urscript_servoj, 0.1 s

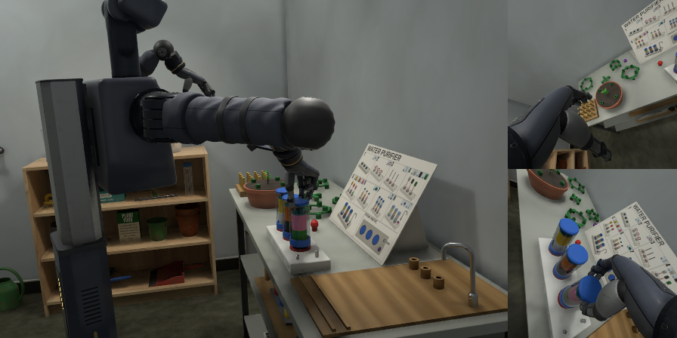R joints 88 67 -103 134 48 -56 56, 434 -188 166, -1 0 -100, 91 41 -1, 49, tips 14 15 124, 24 78 125, 6 79 125, -10 43 56, -22 42 51. L joints 93 89 -53 120 96 -90 23, 403 379 427, 0 0 -100, -98 18 0, 96, tips 15 12 123, 21 -106 124, 4 -106 125, -13 -107 122, -28 -104 102. Torso joints 712. Base. Camera -261 -1140 502, 50 85 -20, 86 -51 -5
servoj([1.5279, 1.1674, -1.8004, 2.3436, 0.8433, -0.9698, 0.9775]) # right
rq_move(125) # right
set_thumb([0.014, 0.015, 0.124]) # right
set_index([0.024, 0.078, 0.125]) # right
set_middle([0.006, 0.079, 0.125]) # right
set_ring([-0.010, 0.043, 0.056]) # right
set_little([-0.022, 0.042, 0.051]) # right
servoj([1.6202, 1.5518, -0.9295, 2.1011, 1.6773, -1.5668, 0.4031]) # left
rq_move(0) # left
set_thumb([0.015, 0.012, 0.123]) # left
set_index([0.021, -0.106, 0.124]) # left
set_middle([0.004, -0.106, 0.125]) # left
set_ring([-0.013, -0.107, 0.122]) # left
set_little([-0.028, -0.104, 0.102]) # left
set_torso([0.712])
set_base([0.000, 0.000, 0.0000])

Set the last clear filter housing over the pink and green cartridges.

servoj([1.4592, 1.0484, -1.7409, 2.3927, 0.6935, -1.3311, 1.4822]) # right
rq_move(164) # right
set_thumb([0.016, 0.032, 0.121]) # right
set_index([0.023, 0.069, 0.124]) # right
set_middle([0.006, 0.069, 0.123]) # right
set_ring([-0.010, 0.043, 0.055]) # right
set_little([-0.021, 0.041, 0.051]) # right
servoj([1.6203, 1.5491, -0.9297, 2.0998, 1.6760, -1.5677, 0.4040]) # left
set_base([0.000, 0.000, -0.0003])
